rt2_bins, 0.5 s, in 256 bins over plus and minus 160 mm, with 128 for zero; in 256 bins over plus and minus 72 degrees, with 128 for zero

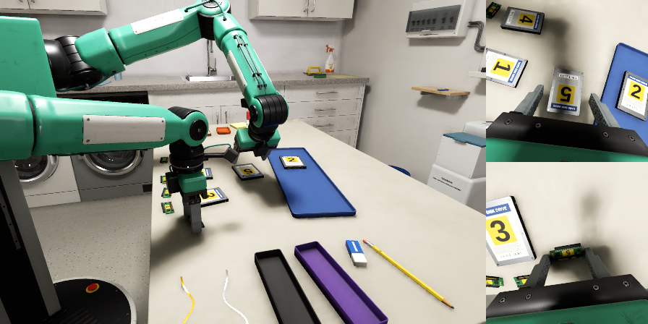R 499 238 812, 0 0 -100, 86 -50 0, 63. L 456 516 859, -51 35 -79, 57 82 0, 82. Camera 908 -124 1163, -55 74 -38, 80 60 0

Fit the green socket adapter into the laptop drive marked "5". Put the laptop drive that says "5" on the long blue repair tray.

0 128 128 128 128 128 128 109 129 128 111 128 128 128 64
